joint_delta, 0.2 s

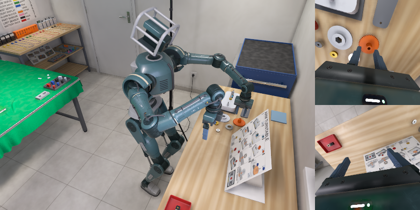R joints 90 44 -64 90 90 -116 46, 487 -252 317, 0 0 -100, 0 100 0, 110. L joints 82 36 -96 71 87 -79 -51, 558 239 80, -1 1 -100, 100 5 -1, 37. Torso joints 411. Base. Camera 669 -992 1037, -42 67 -61, 86 51 -3

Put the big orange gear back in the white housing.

R500500500501500500501500 L490486501486494510502500 B500500500
